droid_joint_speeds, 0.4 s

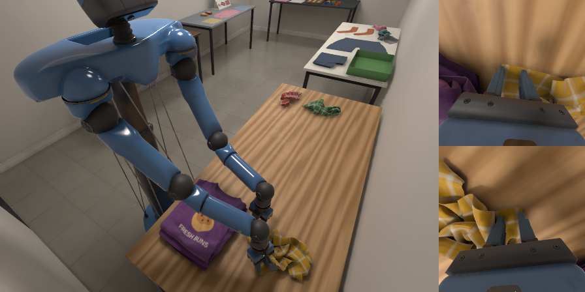R joints -9 43 37 -7 -70 -145, 693 -143 818, 19 -9 -98, -41 -91 0, 30. L joints -19 34 53 4 -86 -81, 596 22 814, -1 -7 -100, 98 -18 1, 34. Torso joints 707. Base. Camera 763 -493 1798, -43 59 -68, 83 55 -4

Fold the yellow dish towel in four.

[0.00, 0.01, -0.04, 0.00, 0.03, 0.00, 0.73, 0.00, -0.01, 0.02, 0.00, -0.01, 0.00, 0.73, 0.000, 0.000, 0.000, 0.000]
